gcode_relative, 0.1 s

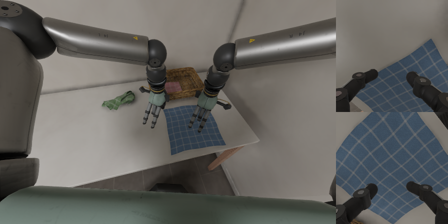R 497 -153 132, 0 1 -100, -89 46 0, 42, tips 0 -31 145, 23 102 129, 0 29 146, -23 102 129. L 510 63 132, 1 0 -100, 90 -44 1, 41, tips 0 31 145, 23 -102 129, 0 -29 147, -23 -103 129. Base. Camera 131 3 613, 61 3 -79, 4 -100 0

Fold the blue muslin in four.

T1 G91 G1 X-5.7 Y-9.6 Z-4.9 A-0.3 B0.1 C3.5 S42.0
T2 G91 G1 X-11.0 Y-5.8 Z-4.1 A0.0 B-0.2 C3.8 S41.5
